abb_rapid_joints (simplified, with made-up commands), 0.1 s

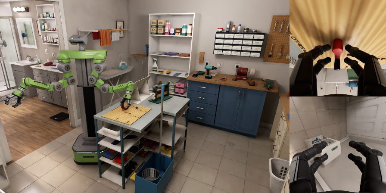R joints 38 -15 83 52 26 -88 26, 547 -554 193, 56 -43 -71, 56 -43 71, 53, tips 19 -34 146, 18 35 146, -18 35 146, -18 -34 146. L joints 77 -33 75 66 149 151 -69, 268 472 42, 43 -26 -87, 51 86 0, 34, tips 19 25 147, 18 -25 147, -18 -25 147, -18 25 146. Torso joints 679. Base. Camera 2200 646 896, -94 2 -35, 2 100 1
T_ROB_R: MoveAbsJ [37.5,-15.1,82.7,51.8,26.1,-88.4,25.7], v10, fine, tool0;
T_ROB_R: g_MoveTo 52.9;
T_ROB_R: Set_thumb [18.8,-33.9,146.1];
T_ROB_R: Set_index [18.4,35.0,146.3];
T_ROB_R: Set_middle [-18.4,34.7,146.5];
T_ROB_R: Set_ring [-18.4,-34.1,146.1];
T_ROB_L: MoveAbsJ [76.8,-33.3,74.8,66.1,148.9,150.9,-68.5], v10, fine, tool0;
T_ROB_L: g_MoveTo 33.8;
T_ROB_L: Set_thumb [18.6,24.8,146.8];
T_ROB_L: Set_index [18.4,-25.0,146.8];
T_ROB_L: Set_middle [-18.4,-25.0,146.6];
T_ROB_L: Set_ring [-18.4,25.1,146.4];
Set_torso [679.0];
Set_base [0.0,0.0,0.0];

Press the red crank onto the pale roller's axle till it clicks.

T_ROB_R: g_MoveTo 53.4;
T_ROB_R: Set_thumb [18.8,-34.1,146.2];
T_ROB_R: Set_index [18.4,34.9,146.3];
T_ROB_R: Set_middle [-18.4,34.6,146.5];
T_ROB_R: Set_ring [-18.4,-34.4,146.1];
T_ROB_L: MoveAbsJ [76.9,-33.3,74.7,66.1,148.9,150.9,-68.5], v10, fine, tool0;
T_ROB_L: g_MoveTo 23.4;
T_ROB_L: Set_thumb [18.6,20.3,146.8];
T_ROB_L: Set_index [18.4,-19.3,146.8];
T_ROB_L: Set_middle [-18.4,-20.4,146.6];
T_ROB_L: Set_ring [-18.4,20.3,146.4];
Set_base [-0.1,0.1,0.0];
